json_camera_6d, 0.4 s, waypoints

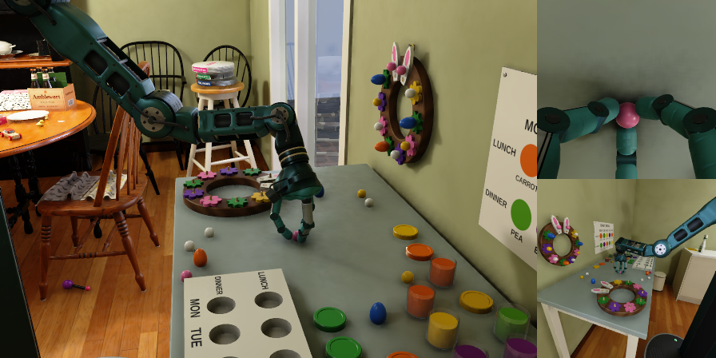R 63 116 1070, 3 93 37, -42 -33 85, 18, tips 0 -16 153, 16 9 153, -15 9 153. Base. Camera 521, -2 -93 -37
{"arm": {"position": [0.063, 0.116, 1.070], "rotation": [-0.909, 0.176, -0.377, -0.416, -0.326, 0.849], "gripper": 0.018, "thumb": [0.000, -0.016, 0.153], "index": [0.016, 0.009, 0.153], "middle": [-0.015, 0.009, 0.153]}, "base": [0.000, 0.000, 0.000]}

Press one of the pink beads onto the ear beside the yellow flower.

{"arm": {"position": [0.063, 0.116, 1.071], "rotation": [-0.909, 0.176, -0.377, -0.416, -0.326, 0.849], "gripper": 0.015, "thumb": [0.000, 0.011, 0.134], "index": [-0.019, -0.011, 0.125], "middle": [0.018, -0.011, 0.126]}, "base": [0.000, 0.000, 0.000]}
